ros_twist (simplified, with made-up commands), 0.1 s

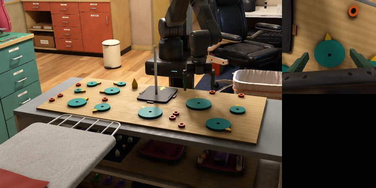R 511 286 87, 0 0 -100, -34 94 0, 110. Base. Camera 1922 642 662, -84 -38 -38, -40 92 -5

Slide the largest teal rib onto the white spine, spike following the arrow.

twist: {linear: {x: -0.056, y: -0.019, z: -0.039}, angular: {x: 0.00, y: 0.00, z: 0.00}}
gripper: {position: 0.070}
cmd_vel: {linear: {x: 0.000, y: 0.000}, angular: {z: 0.00}}
